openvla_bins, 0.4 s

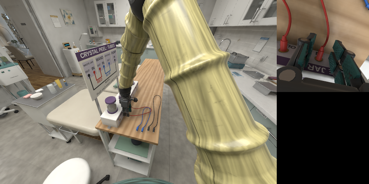R -90 163 747, 0 82 57, -26 55 -79, 41. Base. Camera 623, 0 -82 -57

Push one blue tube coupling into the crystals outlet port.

149 121 99 128 78 93 113 128 128 128
